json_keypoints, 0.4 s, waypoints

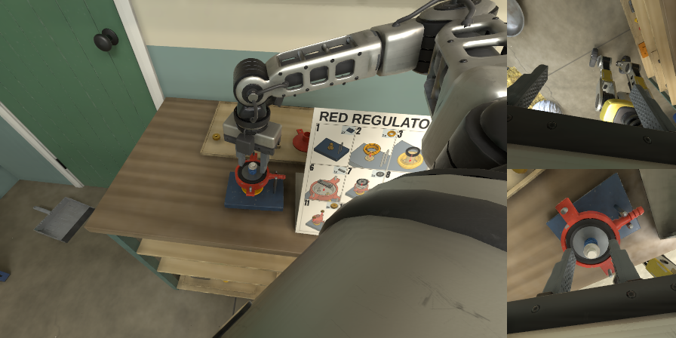R 369 -278 927, 0 0 -100, -90 -44 0, 45. L 292 278 1247, 0 0 -100, 0 -100 0, 110. Base. Head -41 51. Camera 98 -50 1341, 48 -41 -77, -65 -76 0
{"right": {"points": [368.8, -277.8, 1047.1, 397.9, -264.0, 927.0, 339.2, -292.5, 927.2]}, "left": {"points": [292.3, 278.0, 1367.2, 292.4, 213.0, 1247.2, 292.4, 343.0, 1247.2]}, "base": [0.0, 0.0, 0.000], "head": [-0.708, 0.886]}

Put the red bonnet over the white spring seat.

{"right": {"points": [371.5, -296.0, 1103.9, 400.7, -282.2, 983.8, 341.9, -310.5, 984.0]}}
